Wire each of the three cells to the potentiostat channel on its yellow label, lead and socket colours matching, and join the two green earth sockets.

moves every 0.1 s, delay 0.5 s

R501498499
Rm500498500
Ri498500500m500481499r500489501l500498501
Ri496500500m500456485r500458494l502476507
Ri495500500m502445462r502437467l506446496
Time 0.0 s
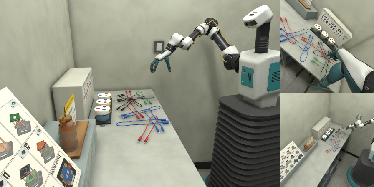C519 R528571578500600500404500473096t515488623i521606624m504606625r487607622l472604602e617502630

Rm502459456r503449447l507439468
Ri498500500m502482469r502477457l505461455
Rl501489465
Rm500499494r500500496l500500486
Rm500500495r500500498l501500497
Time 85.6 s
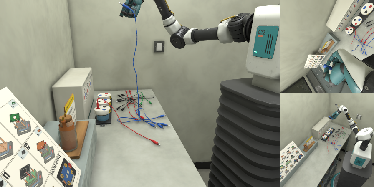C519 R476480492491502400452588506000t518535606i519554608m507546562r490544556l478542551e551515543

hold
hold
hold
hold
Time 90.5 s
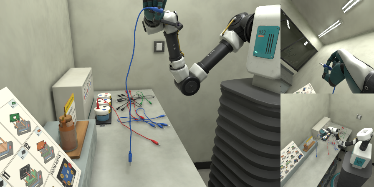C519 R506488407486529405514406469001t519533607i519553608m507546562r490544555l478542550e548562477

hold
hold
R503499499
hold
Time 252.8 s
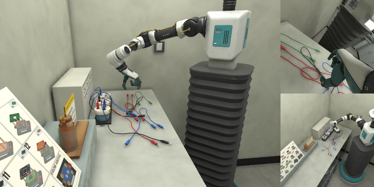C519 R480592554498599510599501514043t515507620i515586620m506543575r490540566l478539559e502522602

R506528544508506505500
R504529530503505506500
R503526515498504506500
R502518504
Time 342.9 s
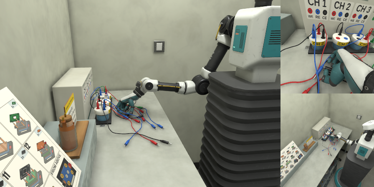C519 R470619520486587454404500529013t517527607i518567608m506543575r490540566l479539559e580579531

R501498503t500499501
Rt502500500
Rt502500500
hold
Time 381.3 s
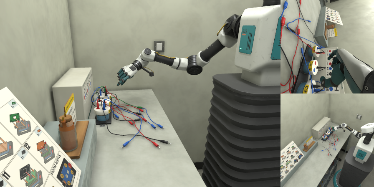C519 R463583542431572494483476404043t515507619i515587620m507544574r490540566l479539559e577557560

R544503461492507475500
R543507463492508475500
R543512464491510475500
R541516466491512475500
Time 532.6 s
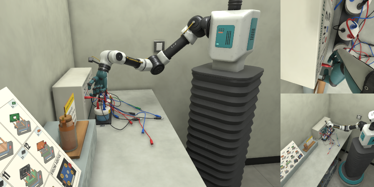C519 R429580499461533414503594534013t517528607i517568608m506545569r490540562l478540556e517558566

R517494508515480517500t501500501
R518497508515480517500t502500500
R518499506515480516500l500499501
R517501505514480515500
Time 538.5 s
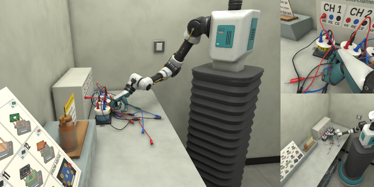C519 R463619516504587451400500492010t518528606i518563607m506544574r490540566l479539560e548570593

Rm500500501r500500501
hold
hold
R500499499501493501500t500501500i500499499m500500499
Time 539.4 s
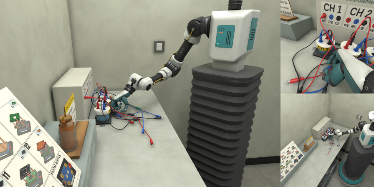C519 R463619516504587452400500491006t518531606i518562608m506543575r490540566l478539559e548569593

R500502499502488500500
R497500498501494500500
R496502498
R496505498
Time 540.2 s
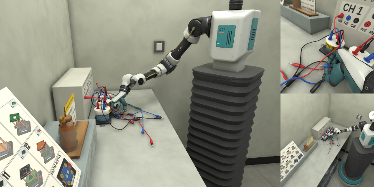C519 R463622517517590461411498455004t518533606i518561608m506543574r490541566l479539560e540565593

R498508500
R498508500t500505500i500497502
hold
R498508501
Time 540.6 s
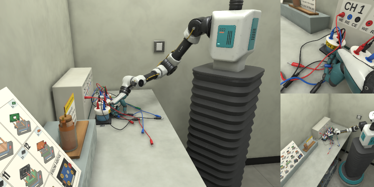C519 R463624516516591461411496455004t518533606i519561607m506543574r490541566l479539560e541567592

Ri500498503
hold
Rt499497500i499499503
Ri499499503
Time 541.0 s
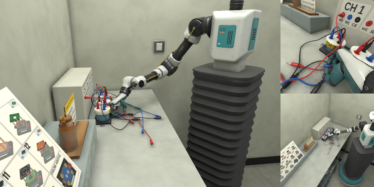C519 R463624516514591461410495456003t518533606i519559605m506543574r490541566l479539560e541567591

Rt500498500i500499503
Ri499499504
Ri499499503
hold
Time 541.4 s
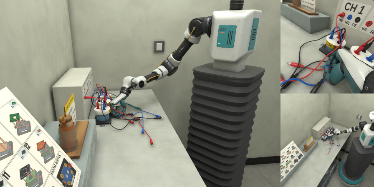C519 R462624516514591461410495456000t518537607i520553605m506543574r490541566l479539560e541568591

Ri499500503
Ri500499503
hold
Ri500499502
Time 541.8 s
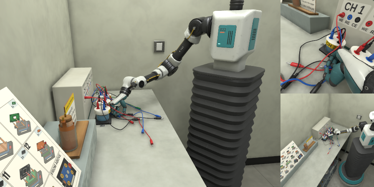C519 R462624516514591462410495456000t517534607i520550604m506543574r490541566l479539560e541568591

Rt501507497i500500501m500500499r500500499l500500499
Rm500500498r500500498l500500498
hold
Rm500500498r500500498
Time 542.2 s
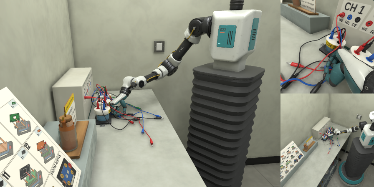C519 R462624516514591461410495456000t517534607i520548604m506543574r490541566l479539560e541568591

hold
hold
hold
hold
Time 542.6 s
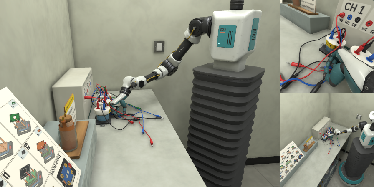C519 R462624516514591462410495456000t518534607i520548604m506543573r490541565l479539559e541568591

hold
hold
R500504501
R502501501l500500499
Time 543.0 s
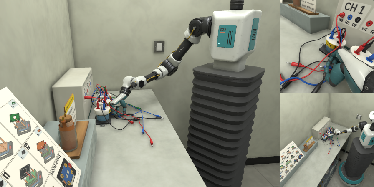C519 R463624516514591462411495456000t518535606i520548604m506543571r490541564l479539558e541567591

R503497501t500504498i499502502
R504492502t500500499i499507503m500500502r500500502l500500501
R503489505t500493501i498515502
R503488507t500492502i498514502m500500502l500500502
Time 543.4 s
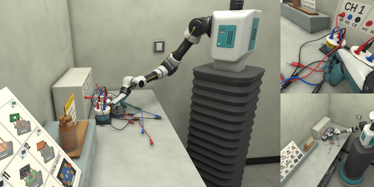C519 R463624516514591462411495456000t518535606i520548604m506543571r490541564l479539558e541567591

R502491505r500500501l500500502
Rt500497500m500500501
Rt500499499
hold
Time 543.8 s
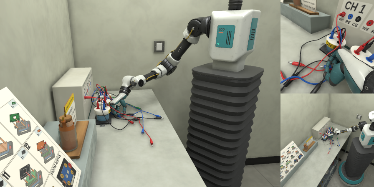C519 R463623516518591462411498454000t518537606i520551606m506543572r490540564l479539557e541566593

hold
R501500494500505503500t500503500i500499500
R501501489499509505500t501505498i501495498m500500499r500500499l500500499
R502501485499511507500t500503500i500497500m499500500r499500500
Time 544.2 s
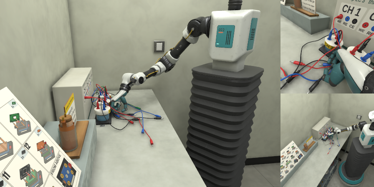C519 R464620519519590462411499454009t518530607i518564608m506543574r490540566l479539560e539562597

R501500485499510507500t500505498i501494497m500500499r500500499l500500498
R503502487499506504500t500500501i500500501m500500501r500500501l501500500
R504504491t500503498i501495498m500500499r500500499l501500499
R503506494t500497501i500501501m500500501r500500501l500500501
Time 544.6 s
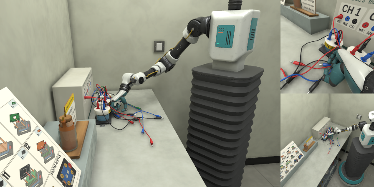C519 R464620518517591462410498456009t518530606i518564608m506543574r490540566l479539560e540563597

R502507497t499498501i499502501
R501507499t500498502
R501505499
R501503499
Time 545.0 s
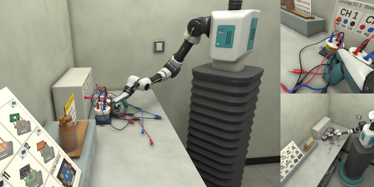C519 R464621512505591459406490468001t518535605i519559606m506543573r490540565l479539559e548571590

Rt500498500i500502500
R500500502t500497500
R499500504
R498500505t500498500
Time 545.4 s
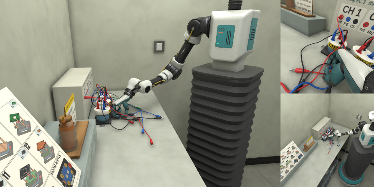C519 R464624511505591458406490468004t517533606i518561608m506543574r490540566l478539560e549573587

R497500506
R496499507t499499500
R496499507
R496500506
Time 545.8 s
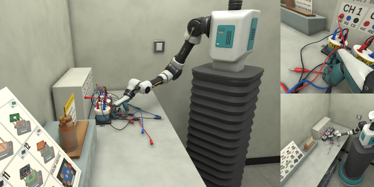C519 R464625511505591458406490468006t518532606i518563608m506543574r490540566l478539560e549573587

R497500505
R498501504
Rt498500500
Rl501499500
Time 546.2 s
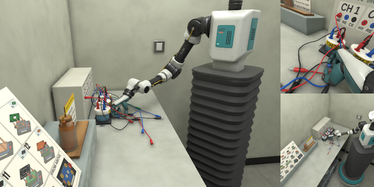C519 R463625514505591458406490468008t518530606i518563608m506543574r490540566l478539560e548572589

R500501500t498504500i500495500l501500500
Rt499505500
Rt500504500i501495500
Rt500503500i501495500
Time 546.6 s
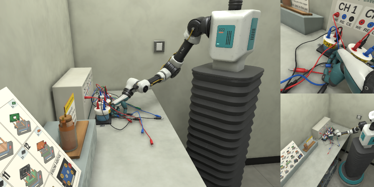C519 R462625516505591458406490468008t518530606i518563608m506543574r490540566l478539560e547570591

Rt500502499i501495498
Rt501513493i502486491m500500497r500500497l500500498
Rt502522487i504479485
Rt503524484i503478483m500500497r500500497l500500497
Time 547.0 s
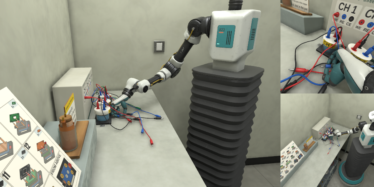C519 R462625516504591459406490468004t518532606i518560608m506543574r490540566l479539560e547570590

Ri501479484m500500497r500500497
Rt503524485m500500497r500500497l501500498
Rt503524484m500500497r500500497l501501498
Ri505478484m500500497r500500497l501501498
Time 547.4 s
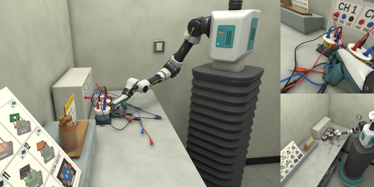C519 R461626516504591459406490468001t518534606i520557608m506543574r490540565l479539559e547570591

Ri505477483m500500497l500500498
Rm500500497r500501497l500500498
hold
Rt502525483m500501498l500501498
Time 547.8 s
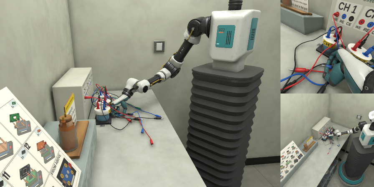C519 R461626516504591459406490468000t519536606i519556607m506543569r490540561l479539556e547570590

hold
R501501499500501500500m500501498r500501499l500501499
hold
hold
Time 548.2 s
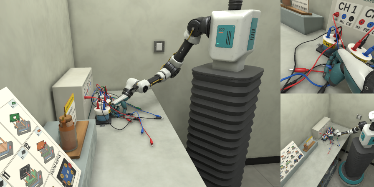C519 R461626516504591459406490468000t519536606i519555608m506543566r490540559l479540553e547570591

Ri506476482m500501500r499501499
hold
hold
hold
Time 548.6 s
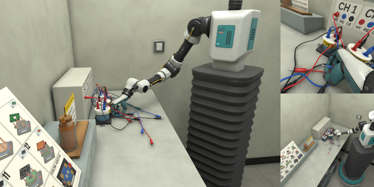C519 R461626516504591459406490468000t518536607i519556608m506544563r490541557l478541551e547571590

hold
hold
hold
hold
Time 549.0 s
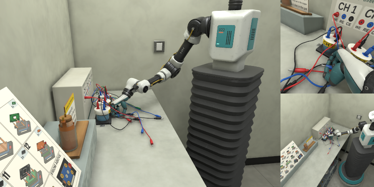C519 R461626516504591459406490468000t518536607i519555608m506545563r490542556l478541551e547571590

hold
hold
hold
hold
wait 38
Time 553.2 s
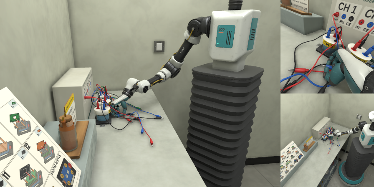C519 R461626516504591459406490468000t518536607i519555608m506545563r490542556l478541551e547571590

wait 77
R501501500
hold
hold
hold
hold
hold
hold
hold
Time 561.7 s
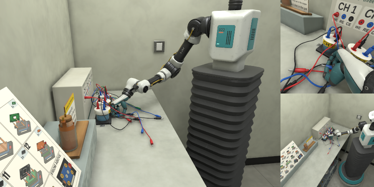C519 R461626516504591459406490468000t518536607i519555608m506545563r490542556l478541551e547571590

hold
hold
hold
hold
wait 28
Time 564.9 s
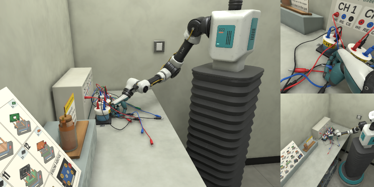C519 R461626516504591459406490468000t518536607i519555609m506545563r490542556l478541551e547571590

hold
hold
hold
hold
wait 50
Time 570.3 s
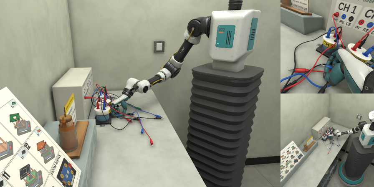C519 R461625516504591459406490468000t518536607i519555609m506545563r490542556l478541551e547571590

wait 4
R503501498
R505501497
R506501496
R506501496r500501500
Rt502519488i504482487m500499502r500500502l500500501
Rt501506497i501496495m500498507r500499503l500499503
R502501498t500497500i499506499m500498509r500498507l500499505
Rt500495500i499507499m500500504r500499505l501499504
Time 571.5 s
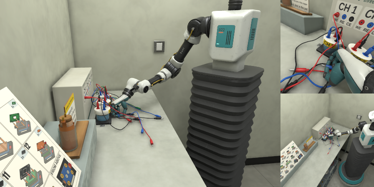C519 R462625516504591459406490468000t518536607i519555609m506545563r490542556l478541551e547571590

Rt500494501i499506500m500500502r500499504l501499503
Rt500494501m500500502r500500504l501500504
Rt500495501i500501500m500499503r500500505l501499504
Rt500495502i500499500m500500502r500500505l501500505
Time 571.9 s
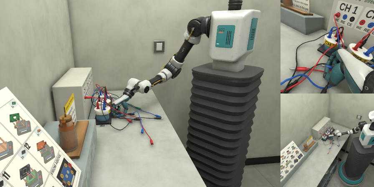C519 R463626515504591459406490468000t518536606i518557608m506543567r490542559l478541553e548571590

R502500499m500501502r500500504l501499504
Rl500500501
R500500502t500497502l500500499
R499500504l500500498
